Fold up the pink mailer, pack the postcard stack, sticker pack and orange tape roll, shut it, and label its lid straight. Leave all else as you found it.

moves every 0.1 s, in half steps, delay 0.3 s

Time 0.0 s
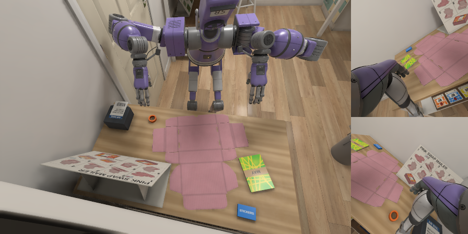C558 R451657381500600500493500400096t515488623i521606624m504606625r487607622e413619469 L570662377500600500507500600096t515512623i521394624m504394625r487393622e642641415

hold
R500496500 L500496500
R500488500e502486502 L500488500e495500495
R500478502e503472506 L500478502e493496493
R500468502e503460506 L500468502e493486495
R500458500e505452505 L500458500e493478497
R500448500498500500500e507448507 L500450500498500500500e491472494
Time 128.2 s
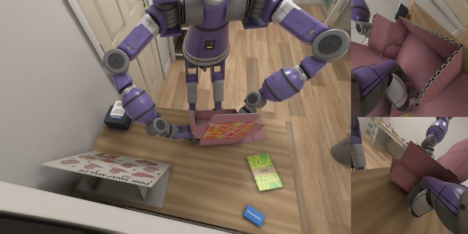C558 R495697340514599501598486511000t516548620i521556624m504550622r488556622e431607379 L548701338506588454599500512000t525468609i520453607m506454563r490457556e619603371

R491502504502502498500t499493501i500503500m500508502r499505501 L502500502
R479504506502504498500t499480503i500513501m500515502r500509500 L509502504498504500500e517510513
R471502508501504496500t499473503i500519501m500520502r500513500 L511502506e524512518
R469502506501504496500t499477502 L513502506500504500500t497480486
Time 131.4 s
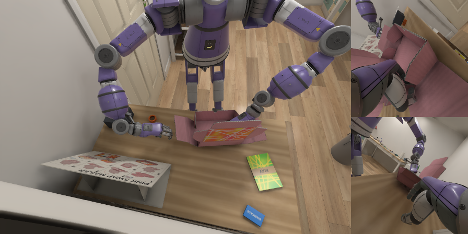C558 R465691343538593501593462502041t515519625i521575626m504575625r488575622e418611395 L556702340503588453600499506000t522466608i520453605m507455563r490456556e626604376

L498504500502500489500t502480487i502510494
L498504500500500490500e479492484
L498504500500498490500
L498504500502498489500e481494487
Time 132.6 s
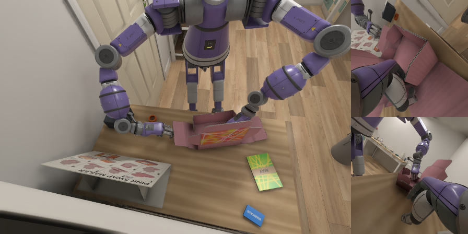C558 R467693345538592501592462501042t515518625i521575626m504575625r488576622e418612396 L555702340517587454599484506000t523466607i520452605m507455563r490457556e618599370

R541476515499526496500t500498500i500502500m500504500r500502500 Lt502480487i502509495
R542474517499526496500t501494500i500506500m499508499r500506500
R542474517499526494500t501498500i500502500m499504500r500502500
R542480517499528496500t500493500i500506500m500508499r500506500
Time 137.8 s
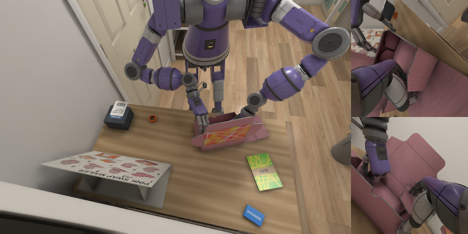C558 R512686350498589454533457416090t515492623i521597625m504598626r488598622e433652418 L555704340517587454599484506000t525465605i520451606m506454563r490457556e619601371

R507518495517502513500t500504501m500501500
Rt501505501i500497501m500499500r500495500
Rt501509502i500494501m501497500
Rt501514502i500492501m501495500
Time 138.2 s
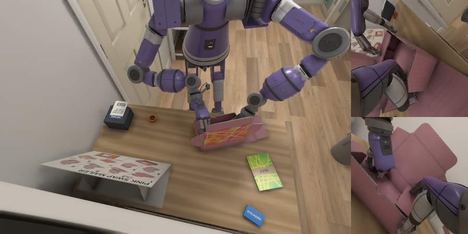C558 R513689350489593466534472411089t514494625i521598625m504599625r488598622e438653413 L555704340517587454599484506000t525465605i520451606m506454563r490457556e618601371

hold
hold
Rt501509501i500498500r500499500
Rt501506501i500499500m500496501
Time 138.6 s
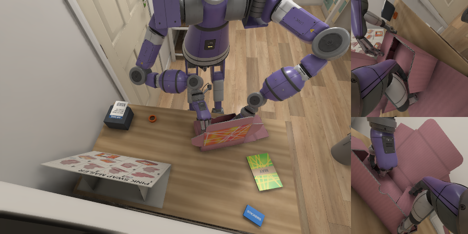C558 R513690350486594469535475410084t514498625i521593626m504599625r488594622e439654411 L555704340517587454599484506000t525465605i520451606m506454563r490457556e619601371

R495504505504492501500t501504501i500501500m500497501
R489506518507482503500t501504501
R485506519509472502500t500502500i500501500m500497500r500501500e453464499
R485508509507466503500t500497499i500502500m500498500r500503500e450454493
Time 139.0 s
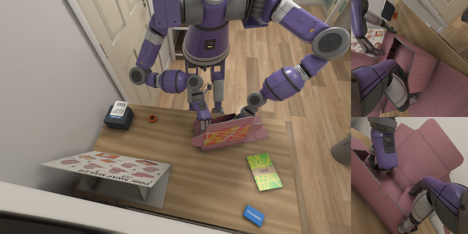C558 R513690350486594469535476410083t514498625i521592626m504599625r488593622e439654411 L555704340517587454599484506000t525465605i520451606m506454563r490457556e619601371

R484508499507464503500t500494499m500499501r500503500
R485508497506464501500t500501500i500497500m501497501
R486506492504464501500t500511501i500492500m501494500
R490506488504464501500t500519501i500489500m501492500r500499500
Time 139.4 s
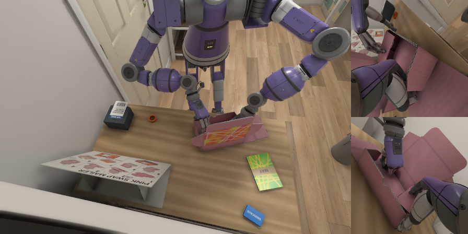C558 R511690353490595469554479418084t515499625i521596626m503600625r488595622e431648411 L555704340517587454599484506000t525465605i520451606m506454563r490457556e619601371

R491506485506464501500t501524500i500486501m501491500r500496500
R493504483506464501500t502529499i500484501m500491501
R495504483506464499500t502521499i500489500
R499504482508464499500t503517496i500488498m500492499r500494500
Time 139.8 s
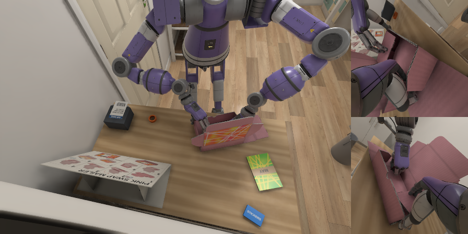C558 R509691351498595470573481435071t514507626i521589626m504596625r488595622e424638409 L555704340517587454599484506000t525465605i520451606m506454563r490457556e619601371

R501502482512464498500t503524491i500477495m500480497r500492500
R503502481514466497500t502516494i500483497m500484498r500491500
R503502481513468495500t501505500i500499501m500499501r499500500
R505502481511470496500t500495503i500514503m500512502r500507500
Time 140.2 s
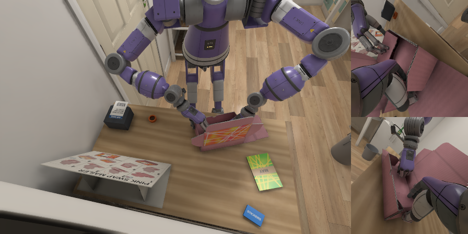C558 R508691348506597476589484458039t514524625i521574625m504582625r488587622e420626401 L555704340517587454599484506000t525465605i520451606m506454563r490457556e619601371

R502502479512470498500t500497502i500513502r500507500
R502504479512468500500t500497501i500507500m500508500r501505500
R505504481512466500500t500502501i500499500m500500499r500499500
R507504484512464498500t500499500i499500500m500501500r500501500
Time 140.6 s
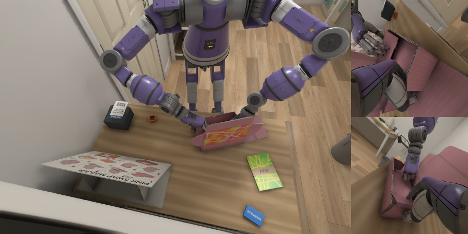C558 R509691345513598486596484478045t514522626i521579627m504586626r487590622e423615390 L555704340517587454599484506000t525465605i520451606m506454563r490457556e619601371

R508504486510464498500t500495500i499505500m500505500r500505500
R510504486510466500500t500494499i499507499m500504500r500504500
R508506488507474503500t500499500i500503500m500499500r500499500
R507508493501486508500m500496500r500496500
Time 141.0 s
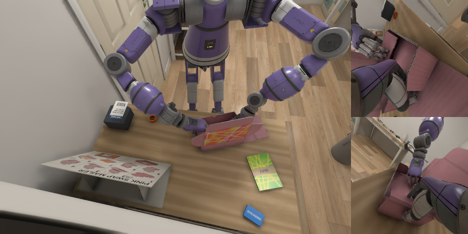C558 R510692343516599496599484498047t514522626i521580626m504588626r488591622e427617386 L555704340517587454599484506000t525465605i520451606m506454563r490457556e619601371

R503510495498496513500t501501499i501503500m500495500e513484481
R504510499499500514500m500491499r500493500
R504510497501502514500i500504499m500488499r500489500
R502512498500500512500t501509498i500499500m500500499r500494499
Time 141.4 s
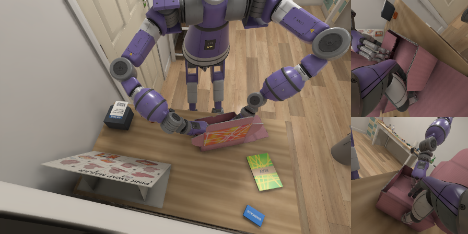C558 R511693341512599501598488513053t514518626i520585626m504588626r488591622e433620382 L555704340517587454599484506000t525465605i520451606m506454563r490457556e619601371

R497514496500500508500t502512498m500503500
R495516497499500506500r500501500
R495516497t501509499i500498500m500500501
R496512499t500507499i500498500m500497500
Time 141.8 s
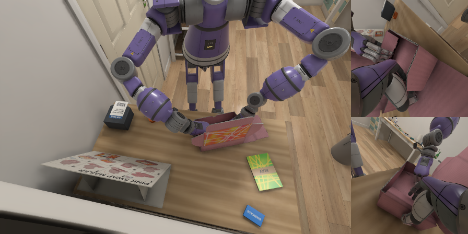C558 R511695341503600501599497513050t515521624i521587626m504584625r488583621e436617378 L555704340517587454599484506000t525465605i520451606m506454563r490457556e619601371

R496510499500500498500t500507499i500497500m500495500r500499500
R493510497501500496500t500508499i500496500
R493508497501500494500t500509498i500495499m500494499r500498500
R493506497500500492500t500510498i500494500m500494499r500498500
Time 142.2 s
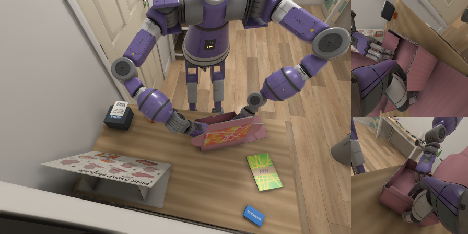C558 R510697341501600500599499513046t515525624i521586626m504585625r488584622e436618378 L555704340517587454599484506000t525465605i520451606m506454563r490457556e619601371

R495502497502500491500t501510498i500494500m500493499r500497500
R495500497502500489500t501511497i500494499m500493499r500497500
R497500496502500489500t501512497i500493499m501493499r500497500
R497500496502500489500t501514496i500493499m501494499r500497500
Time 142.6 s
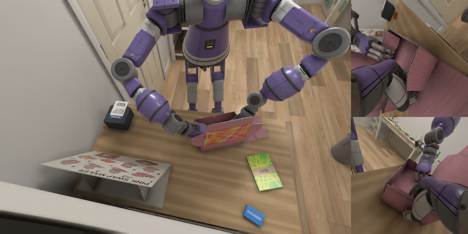C558 R509698341506600500599494513037t515530623i521581626m504581625r488581622e435619380 L555704340517587454599484506000t525465605i520451606m506454563r490457556e619601371

Rt501515496m500494499r500497500
Rt501516495i500494499m500494499r500497500
R502500498500502498500t501516495i500493499m500494499r500497500
Rt501518494i500493499m500494499r500497500
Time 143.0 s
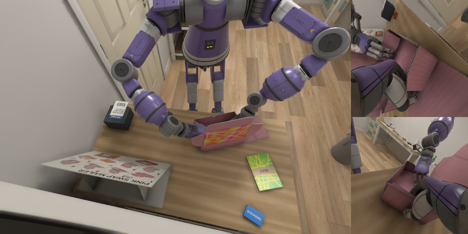C558 R508697341513599502598486513027t515533623i521575625m505575624r488577622e434622382 L555704340517587454599484506000t525465605i520451606m506454563r490457556e619601371

Rt501518494i500493499m500494499
Rt501519493i500493499m500494499r500498500
Rt501521493i500492499m500493499r500498500
Rt502522491i499492498m500493498r500498500
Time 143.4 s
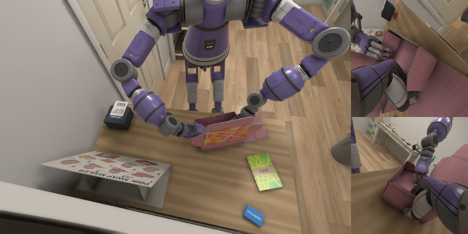C558 R507697341514599502598486512022t515536623i521572624m504572624r488574622e433622383 L555704340517587454599484506000t525465605i520451606m506454563r490457556e619601371

Rt502523491i499491498m500492498r500498500
Rt502525490i499490498r500498500
Rt502525489m500492497
Rt503526488i500490497
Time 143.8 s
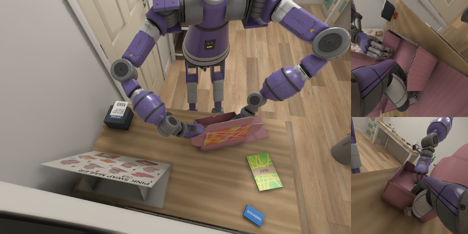C558 R507697341514599502598486512018t515537623i521570624m504570624r488572622e433622383 L555704340517587454599484506000t525465605i520451606m506454563r490457556e619601371

R510502498t503527488i500489497m500492497
R510506498
hold
R508506499
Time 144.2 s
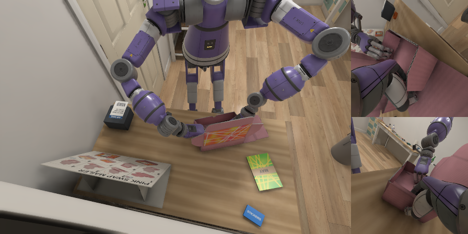C558 R507698341514599502598486512017t514537623i521569624m504569624r488571622e433622383 L555704340517587454599484506000t525465605i520451606m506454563r490457556e619601371

hold
hold
R510506498r500499500
hold
Rt502526488
Rr500494498
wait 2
Rr500496499
hold
R510510498
R510512498
R510512498
Rt505529486m500494499
R510512498
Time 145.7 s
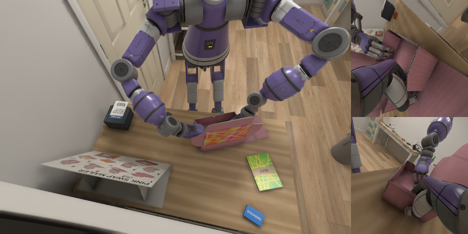C558 R507698340514599502598486512016t514538623i521568624m504569624r487569621e433623383 L555704340517587454599484506000t525465605i520451606m506454563r490457556e619601371

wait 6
Lt498490496i502507496
Lt499500500i500501500m500500501
Lt500501500i500499500m500500501
Lt500502500i500498501m500499500
Lt500503500i499497501m500500499
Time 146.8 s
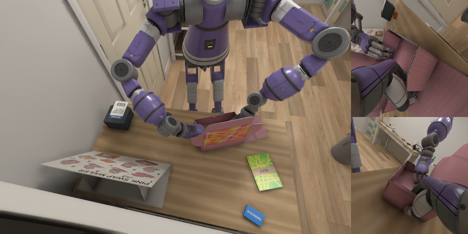C558 R507698340514599501598486513015t515539623i521568624m504569624r487569621e434623383 L555704340517587454599484506000t525466605i520451606m506454563r490457556e619602371

Lt500503501i499496502
Lt497509503i497483503m500500502r500502504
Lt494516502i497475503m500502505r500501505
Lt491519503i495466503m500502510r500501505
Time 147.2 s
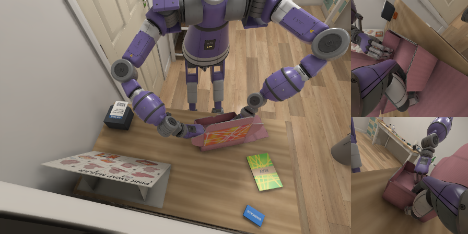C558 R507698340514599502598486513015t515539623i521568624m504569624r487569621e433623383 L555705340516587454599485506000t525468604i520452604m506454563r490457556e619602371

Lt492515500i495468503m500501505r500501505
Lt496503500i496472503m500502504r500501504
Lt500496499i496478505m500501503r500501504
Lt502496499i498488506m500500504
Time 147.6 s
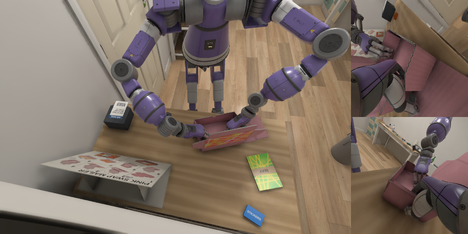C558 R507698340514599501598486513015t515539623i521568624m504569624r487569621e433623383 L555705340515587454599486506027t516486607i518431602m506456571r490459562e620603372

Lt501495499i499500506
Lt501496500i500502506
L502518500i499501505
Lt500497500i499499504m500500499
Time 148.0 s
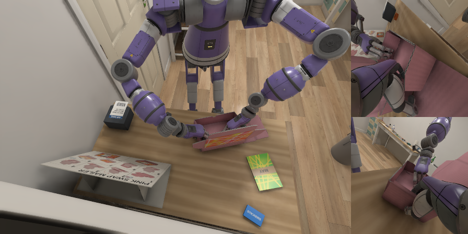C558 R507698340514599501598486513015t515539623i521568624m504569624r487569621e433623383 L555705340514587454599487506027t516482606i517425602m506456574r490460566e621603372

Lt500490498i500505502m500500497r500500497
Lt501485495i501511499
Li501510500m500500497r500500497
Lt501493498i500505502m500500497r500500497
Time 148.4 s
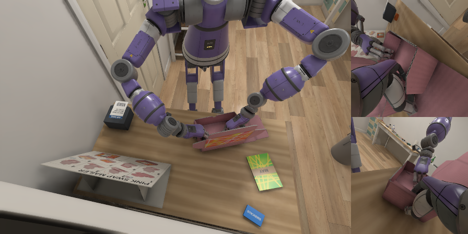C558 R507698340514599501598486513014t515539623i521568624m504569624r487569621e433623383 L554705340514587454599487506021t516478607i517429603m506456574r490460566e620603372

Rt504526488i500489497 Lt501496500i500500504m500500497r500500497
L505506507t500499500i499498504m500500497r500500497
L503488518t500501500i499497504m500500497r500500497e509494504
L495464529t500498500i499500503m500500497r500499497e521486512
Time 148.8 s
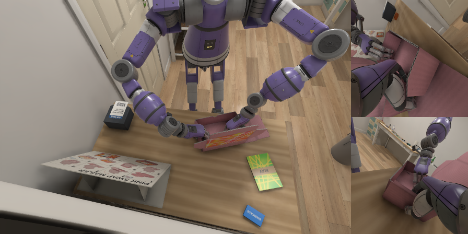C558 R507698340515599501598485513014t515540622i521568624m504569624r487569621e434623383 L554705340515587454599486506012t517472605i518436602m506454571r490460562e620603372

R502510502500500502500 L488438533t499501500i499496502m500501498r500499499e527476515
Rt503523488i499487496m501492497 L478428533498502502500t499507501i499494501m500502507r500500507e528480519
L464428533500502508500t499508502r500500507e528494521
L448432524499504516500t500505500r500501506e517502515
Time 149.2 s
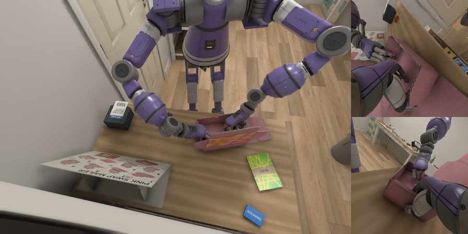C558 R508698340515599501598485513013t516542622i521569624m504570625r487569621e434623383 L553697345516587454599485506013t517471606i517433607m506454567r490459558e624600374

L432440519499504525500t500502500e505510505
L423446514497506529500
L421448513499506529500
L441460509498504523500
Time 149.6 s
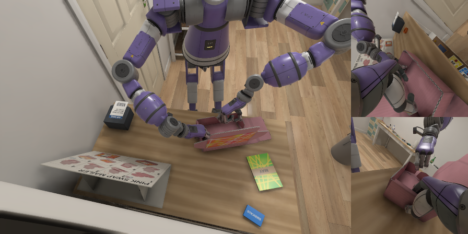C558 R508698340514599501598486513013t516542622i521570624m504570624r487569621e434623382 L543683350506588453600496504022t517479606i517428607m506456574r490460565e627600377

L470480504
hold
hold
L500502500
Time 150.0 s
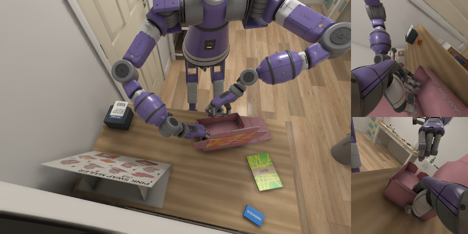C558 R508698340514599501598485513013t516542622i521570624m504570624r487569621e434623382 L530675352491587452599511501022t517479606i517427607m506456574r490460566e626603376

L494502501501500504500
Rt502522490m500492498r501495499 L484500501501502506500
L477500498500502508500
L473500499500502510500
L473500499500502510500
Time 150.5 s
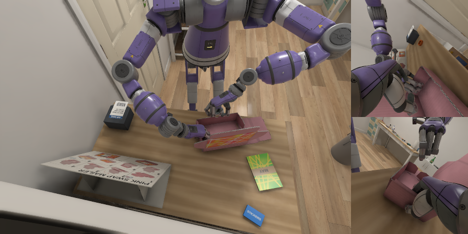C558 R508698340514599501598485513013t516542622i521570624m504570624r487569621e434623382 L529675352489587452599513501022t517479606i517427607m506456574r490460566e626604376

L473498499500502510500
L473498499498502511500
L474500501498502511500
L473498499500502510500
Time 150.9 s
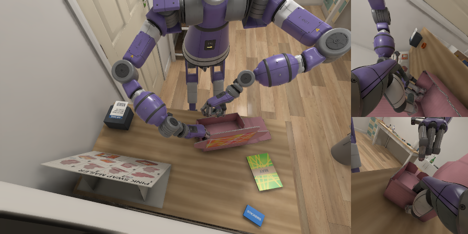C558 R508698340514599502598485513013t515542622i521569624m504570624r488569621e434623382 L523674352483586452598519499022t517479606i517427607m506456574r490460566e624608375

L473498499500502510500
L473500499500502510500
L473500499498502511500
L473500499498502511500
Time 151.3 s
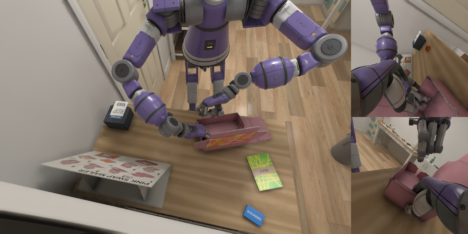C558 R508698340514599502598485513013t515542622i521569624m504570624r488569621e434623382 L517673352476584451596526498022t517479606i517427607m506456574r490460566e622613376

L473502499500502510500
L473504499500502508500
L473508497499500506500
L475512497499500504500
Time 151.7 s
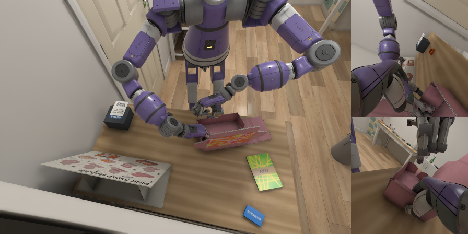C558 R508698340514599502598485513013t515542622i521569624m504570624r488569621e434623382 L512673352470582451595532496022t517479606i517427607m506456574r490460566e620618376

L477514498e479514496
L479518498500500502500e478512494
L479520496e479516496
L479520496e479520498
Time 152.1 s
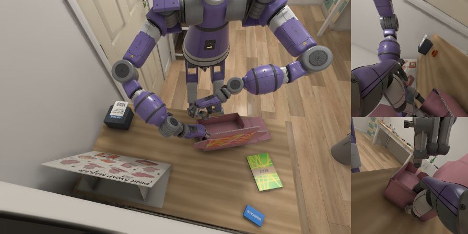C558 R508698340514599502598485513013t515542622i521569624m504570624r488569621e434623382 L506675351466580451593537496022t517479606i517427607m506456574r490460566e617623376

L479518496
L483526497
L492536500
L500540500
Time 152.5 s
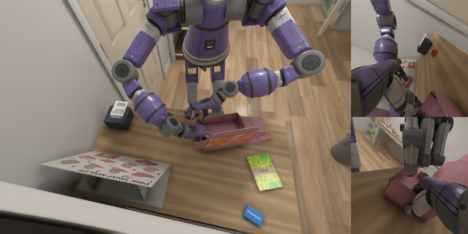C558 R508698340514599502598485513013t515542622i521569624m504570624r488569621e434623383 L502678351465580451593537496022t517479606i517427607m506456574r490460566e612626375

L506540501
L508538500
L510546498
L509546496t505505503
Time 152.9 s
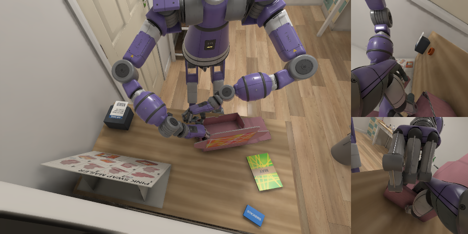C558 R508698340514599502598485513013t515542622i521569624m504570624r488569621e434623383 L500685350465580451593537496022t517479606i517427607m506456574r490460566e610631377

L507540495t506509505
L505536493t507513506
L504534491502500502500t509516507
L504536491t511519507
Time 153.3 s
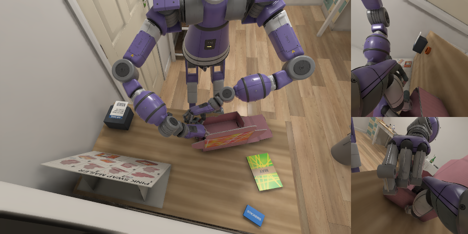C558 R508698340514599501598486513012t515541622i521569624m504569624r488568621e434623383 L501688352466580450593537495012t509468601i517427607m506456574r490460566e610634379

L504538491t513521507
L506542489t515523507
L508548488t517524506
R500510500 Lt517525505
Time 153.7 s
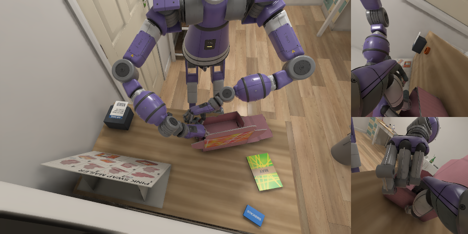C558 R508698340514599501598486513012t515541622i521569624m504569624r488568621e434623383 L501688352466580450593536494012t509469602i517427607m506456574r490460566e610633378

R499502494500500500500 L499502494500500500500t517526504
Lt517527503
Rt503523489i500485496m500491497r500494498 Lt515523501
R497502496 Lt514517499
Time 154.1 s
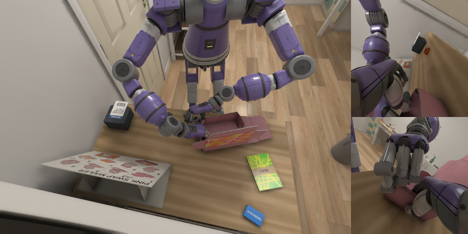C558 R508698340514599501598486513012t515542622i520569624m504569624r488569621e434623383 L501688352466580450593536493014t508471605i517427607m506456574r490460566e610633378

Lt513515498
Lt512513498
Lt511510498
L508526499t511508498
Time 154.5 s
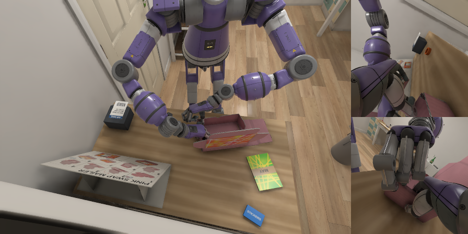C558 R508698340515599501598485513011t516543622i521570624m504569624r488568621e434623383 L500685352467580449594534493028t515485609i517427607m506456574r490460566e609630376

Lt510506497
Rt501522490m501490497r500495499 Lt510506498
Lt510506498
Lt510506498
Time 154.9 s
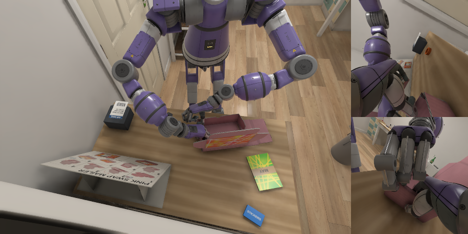C558 R508698340515599501598485513011t516543622i521570624m504569624r488568621e434623383 L500685352467580449594534493027t515484609i517427607m506456574r490460566e609630376

hold
Lt509506499
Rt500519491i500488497m500492497
Rt499513494i500491498m500494498r500496499
Rt498509497i500494499m500495499 Lt508506500
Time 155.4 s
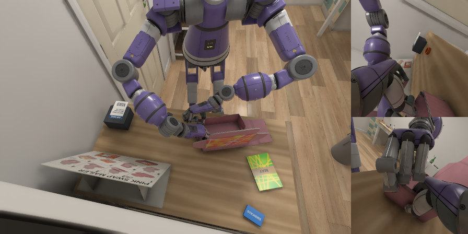C558 R508698340514599501598485513012t516543622i521570624m504569625r487568621e434623383 L500686351467580449594535493026t515482607i517427607m506456574r490460566e610631376

Rt498506498i500495499m500495499r500497499
Rt497504498i500496499
Rt497503499i500495499m500496499 Lt508506500
Rt497502499r500498499 Lt507506500
Ri500496500 L502518502503500504500
Rt499502499i500497500m500497499 L506514499507506507500
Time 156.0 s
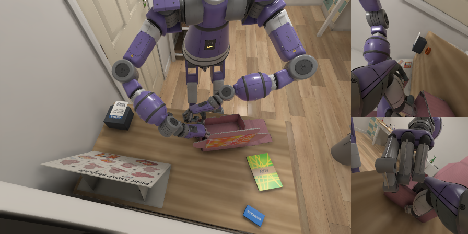C558 R508698340515599501598485513014t515541623i521571625m504570625r487569621e434623383 L500686352467580449594535493026t515482607i517427607m506456574r490460566e610631376

Rr500499500 L507512497510512508500t507506500
L510520498t506506500
Ri500497499 L510532500503504506500
L510544500
L510550498t505509500
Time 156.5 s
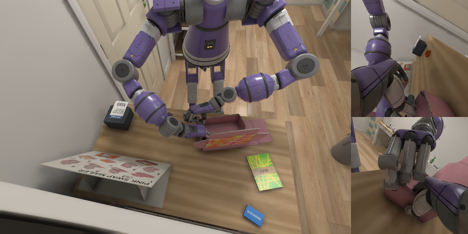C558 R508698340515599501598485513015t514540623i521571625m504570625r487569621e434623383 L501685352462580454592537489025t516481607i517427607m506456574r490460566e611629376

Rt500502499 Lt507511501
L505542493
Rt501502500
hold
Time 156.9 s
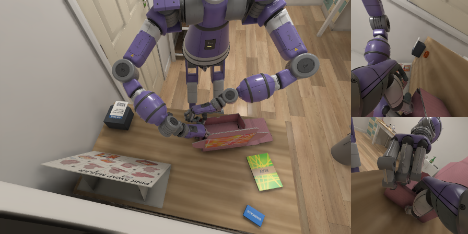C558 R508698340515599501598486513015t514540623i521570625m504569625r487569621e434623383 L502687353461580454592538487017t509474604i517427607m506456574r490460566e612631377

hold
Rt500503499
hold
hold
R499506496t502510496i500493498m500495498r500498500
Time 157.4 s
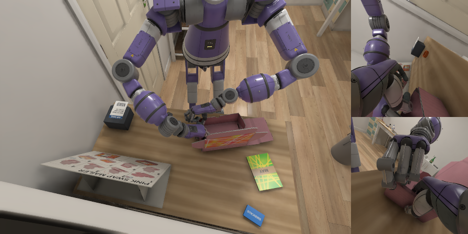C558 R508698340514599501598486513014t514541623i521570625m504569625r487569621e434623383 L502687353461580454592538487016t509473604i517427607m506456574r490460566e612631377

R500508498t503521491i499487497m500491498r501496499 L502536491
Rt504526488i499484496m500490497r501495499 L502530491
L500520492
R502502498t504524488i500486496m500492497r500496499 L498514490
R502498498m500491497 L499508492
